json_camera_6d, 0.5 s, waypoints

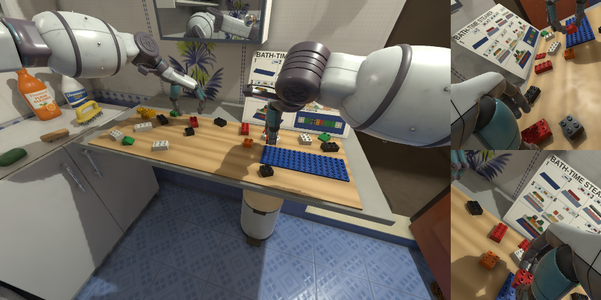R 148 -48 561, 1 76 65, 21 -64 74, 25, tips 21 35 153, 34 80 155, 9 81 154. L -145 -162 720, 4 78 63, -97 18 -16, 58, tips 21 -19 153, 34 -97 154, 9 -97 154. Base. Head 11 38. Camera 389, 0 -79 -61
{"right": {"position": [0.148, -0.048, 0.561], "rotation": [-0.977, -0.132, 0.166, 0.212, -0.639, 0.740], "gripper": 0.025, "thumb": [0.021, 0.035, 0.153], "index": [0.034, 0.080, 0.155], "middle": [0.009, 0.081, 0.154]}, "left": {"position": [-0.145, -0.162, 0.720], "rotation": [0.237, 0.603, -0.762, -0.970, 0.183, -0.158], "gripper": 0.058, "thumb": [0.021, -0.019, 0.153], "index": [0.034, -0.097, 0.154], "middle": [0.009, -0.097, 0.154]}, "base": [0.000, 0.000, 0.000], "head": [0.198, 0.660]}

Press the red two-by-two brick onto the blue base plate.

{"right": {"position": [0.240, -0.018, 0.531], "rotation": [-0.951, -0.190, 0.243, 0.309, -0.616, 0.725], "gripper": 0.011, "thumb": [0.025, 0.069, 0.141], "index": [0.031, 0.063, 0.149], "middle": [0.008, 0.064, 0.147]}, "left": {"position": [-0.146, -0.162, 0.719], "rotation": [0.238, 0.602, -0.762, -0.970, 0.183, -0.158], "gripper": 0.058, "thumb": [0.022, -0.019, 0.154], "index": [0.034, -0.096, 0.155], "middle": [0.009, -0.097, 0.155]}, "base": [0.000, 0.000, 0.000], "head": [0.198, 0.660]}
